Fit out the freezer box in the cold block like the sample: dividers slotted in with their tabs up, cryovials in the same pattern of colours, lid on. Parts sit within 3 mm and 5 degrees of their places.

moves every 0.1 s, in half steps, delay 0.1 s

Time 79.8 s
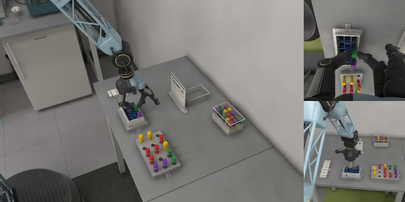C543 R473712469508600503592492538016t500479676i530597676m500519678r470595676e400551454

Rt500496500m500503500
hold
Ri500506497r500507497
Ri500510494r500511494
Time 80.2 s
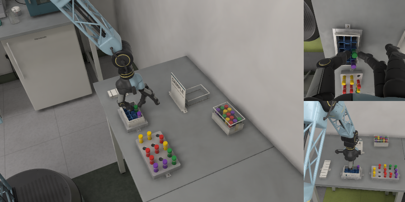C543 R473712469508600503592492538021t500477676i530597676m500521678r470595676e400551454

Rr500510495
hold
hold
R500480500
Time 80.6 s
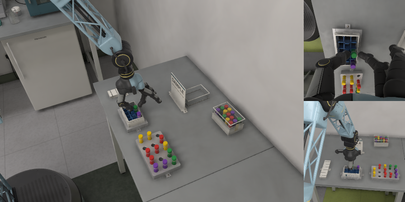C543 R473712469508600503592492538023t500476676i530607670m500522678r470606671e400551454

R502462498
R506458483500490500500i500506496r500506496
R513470464500480502500i500511493r500512492
R522484449498470502500i500512492r500514490
